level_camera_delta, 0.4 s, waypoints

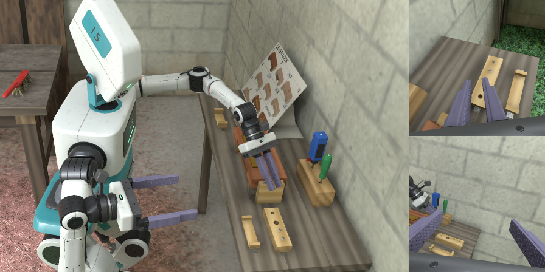R 3 763 803, 93 7 35, 36 -6 -93, 128. L 305 978 1105, 42 71 -56, -80 1 -60, 20. Base. Camera 1944, 4 58 81, 100 -7 0

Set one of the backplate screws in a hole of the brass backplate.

R500500500500500500500 L520584405498472498500 B500500500
